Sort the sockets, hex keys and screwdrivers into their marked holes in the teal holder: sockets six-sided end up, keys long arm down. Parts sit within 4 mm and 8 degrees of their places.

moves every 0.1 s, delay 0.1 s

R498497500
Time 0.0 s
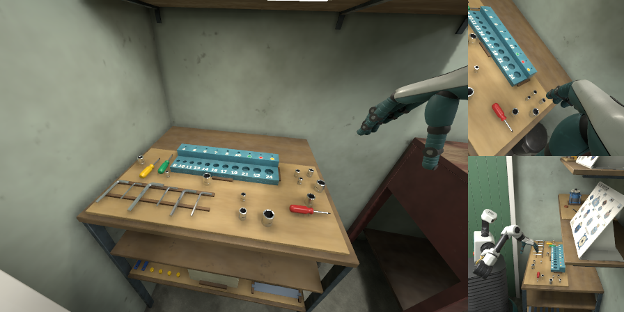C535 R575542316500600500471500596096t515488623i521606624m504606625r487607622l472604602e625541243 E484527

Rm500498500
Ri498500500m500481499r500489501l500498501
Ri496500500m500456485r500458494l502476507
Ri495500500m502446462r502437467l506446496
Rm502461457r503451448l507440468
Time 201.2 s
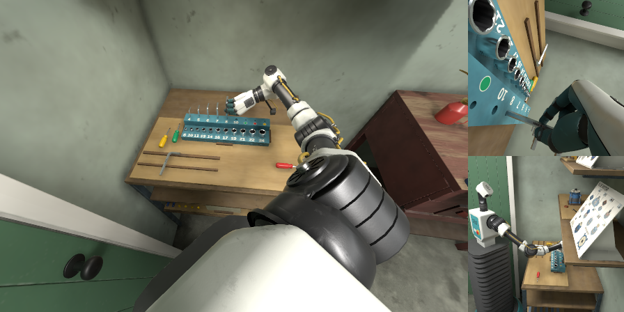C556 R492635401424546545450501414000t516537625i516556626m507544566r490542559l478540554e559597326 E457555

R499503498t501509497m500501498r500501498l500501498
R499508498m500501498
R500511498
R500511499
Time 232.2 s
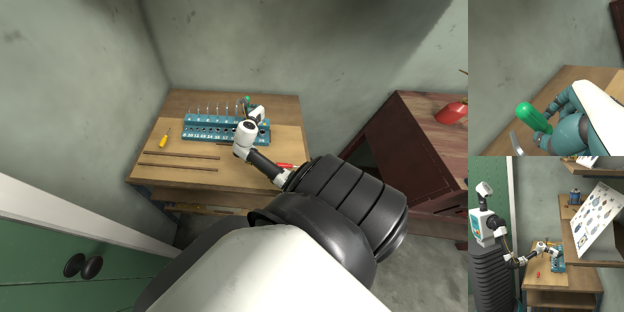C556 R515631399461538584591501542009t515531624i515564626m506545563r490543557l478542552e560626289 E457555

R499501498500500501500
R499504498501500502500
R499506499
R499506499
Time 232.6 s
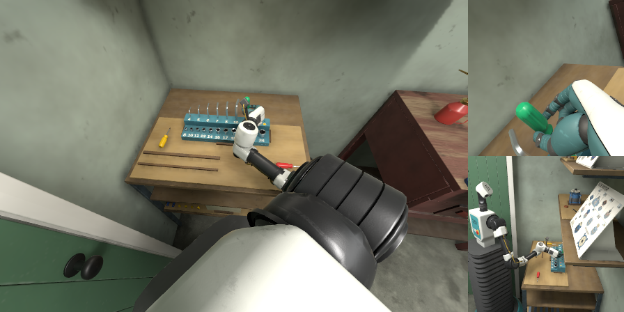C556 R515632399460537584591502542008t515531624i515564626m506544566r490542558l479541553e561626288 E457555

R499506499
R500507499t499505498i501494498m500500501r500500501
Rt499504499i501495499
R499501500
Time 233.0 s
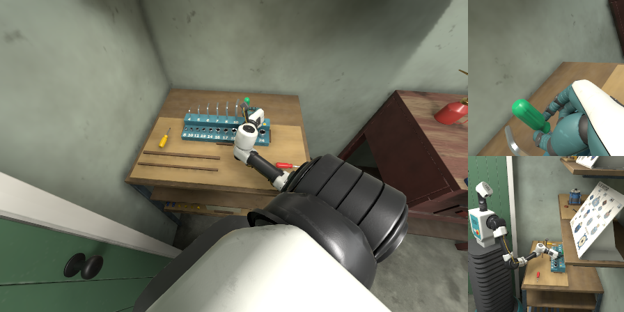C556 R515634399460536584591502542007t516532624i515563625m507544566r490542559l479541553e560627288 E457555

Rt499505499i500495499r500500499
Rt499507498i500494498m500501499l500500499
Rt500508498i501492498m500501498r499501498l500501498
R499493499t500509497i502491497m500501497r499501498
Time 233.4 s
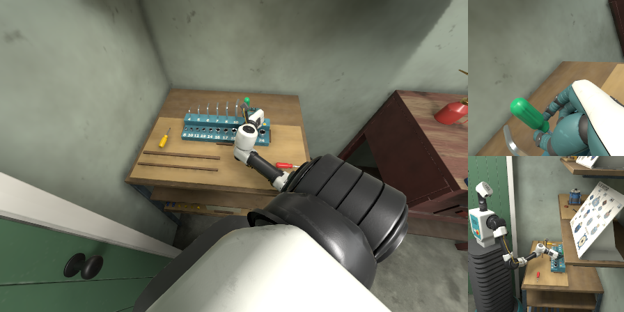C556 R515635399460536584591502542007t516532624i515562625m507544566r490542558l479541553e560627287 E457555

R499485499t500509497
R499477500t500506498i501494498r500500499
R499473500t500503499i500497499
R499476499m500499502r500500501l500500501
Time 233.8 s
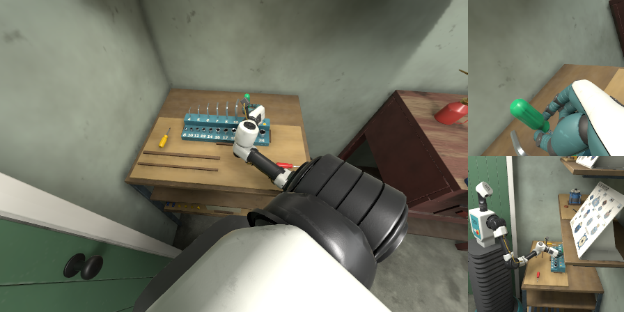C556 R515629399460537584591502542007t515532624i516562625m507545563r490543557l478542552e561626289 E457555

R498481499r500499502l500499502
R499489499m500499502
hold
hold
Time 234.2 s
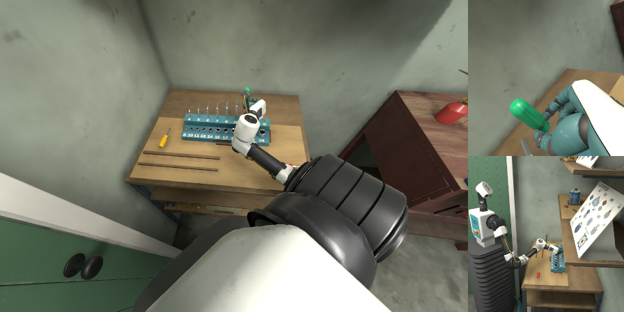C556 R515623399460537584591502542007t515532624i516563625m507544565r490542559l478541553e563624292 E457555

hold
hold
hold
R498499500
hold
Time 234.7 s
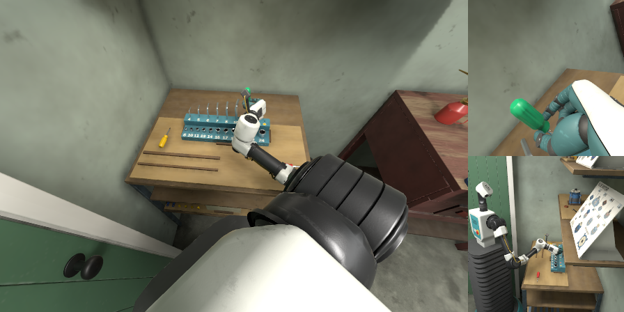C556 R515623399460537584591502542007t515532624i516563625m507544566r490542559l478541553e563624291 E457555

R498498500
hold
hold
B500499499
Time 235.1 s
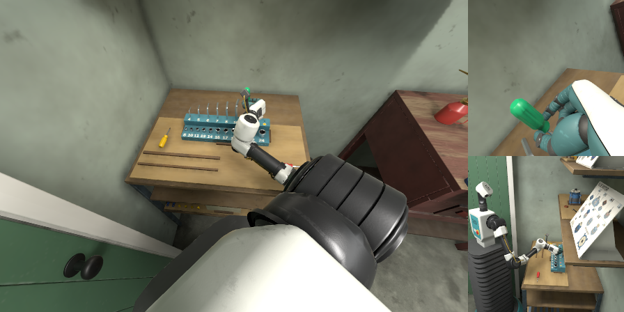C556 R514623399460537584591502542007t515532624i516563625m507544566r490542559l478541553e562624292 E457555

B503493491
B507483476
B509476466
B509476468
